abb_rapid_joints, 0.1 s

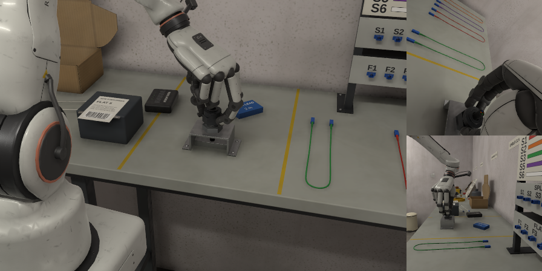R joints -5 21 110 -61 80 107, 549 -95 947, 1 -1 -100, -24 -97 0, 34, tips 20 38 176, 34 93 178, 9 94 178, -14 60 80, -31 59 72. Torso joints 539. Camera -302 -379 1418, 81 29 -51, 34 -94 0
MoveAbsJ [-4.7,20.9,109.8,-61.2,80.2,106.9], vmax, fine, tool0;
g_MoveTo 34.3;
Set_thumb [20.5,37.9,176.2];
Set_index [33.9,93.2,178.2];
Set_middle [8.6,93.9,178.2];
Set_ring [-14.0,59.8,79.8];
Set_little [-31.1,59.2,72.2];
Set_torso [538.9];

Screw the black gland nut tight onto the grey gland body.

MoveAbsJ [-2.5,28.4,98.2,-57.0,96.8,112.9], vmax, fine, tool0;
g_MoveTo 19.5;
Set_thumb [23.4,58.4,170.8];
Set_index [32.4,81.5,175.1];
Set_middle [8.1,82.0,174.0];
Set_ring [-14.3,60.6,79.4];
Set_little [-30.3,58.7,72.3];
